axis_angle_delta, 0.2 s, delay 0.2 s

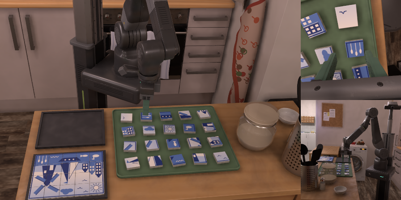R 283 -309 68, -1 0 -100, -40 92 0, 54. Base. Camera 659 -1194 825, -30 74 -60, 91 41 6

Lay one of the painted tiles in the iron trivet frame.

position: 0.0 1.2 -2.4; rotation: -0.11 -0.06 0.99 3.1
base: 0.0 0.0 0.0
